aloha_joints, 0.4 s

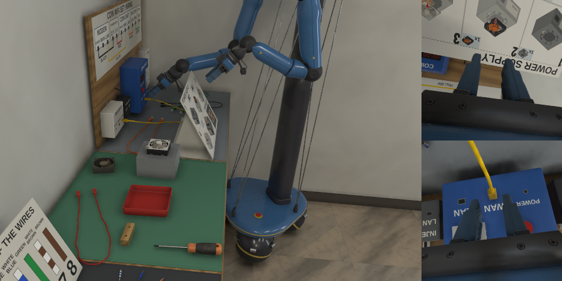R joints -6 8 74 -26 -44 39, 622 -224 109, 66 -24 -71, 34 94 0, 34. L joints -15 -22 138 0 -71 0, 427 121 298, 68 -18 -71, 26 96 0, 34. Torso joints 838. Base. Camera 955 1628 805, -31 -83 -46, -95 31 6
[-0.268, -0.382, 2.404, -0.004, -1.241, 0.001, 0.36, -0.113, 0.139, 1.298, -0.460, -0.768, 0.678, 0.36, 0.838, 0.000, 0.000, 0.000]

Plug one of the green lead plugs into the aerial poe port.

[-0.268, -0.381, 2.404, -0.004, -1.241, 0.001, 0.36, 0.008, 0.020, 1.460, -0.090, -0.726, 0.147, 0.36, 0.838, 0.000, 0.000, 0.000]
